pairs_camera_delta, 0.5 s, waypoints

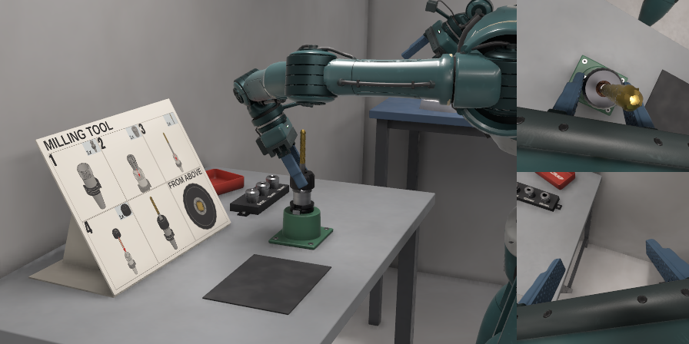R 378 -263 2028, -71 58 41, -1 -58 81, 110. L 89 11 1665, 49 86 16, -16 27 -95, 49. Base. Camera 599, 0 -96 -28

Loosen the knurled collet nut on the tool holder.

R: position x=+0 y=+0 z=+0 | L: position x=-1 y=+2 z=+0 rotation rx=+0.4 ry=-56.8 rz=-15.7 grip=-11 | base forward=+0 left=+0 turn_left=+0.0
